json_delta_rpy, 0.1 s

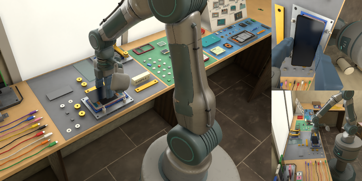R 413 -122 69, -14 7 -99, -90 40 16, 66. Base. Camera 22 474 760, 30 -67 -68, -88 -47 6

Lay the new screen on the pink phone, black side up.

{"arm": {"position": {"x": -1.8, "y": -1.1, "z": -7.1}, "grip": 0.71}}
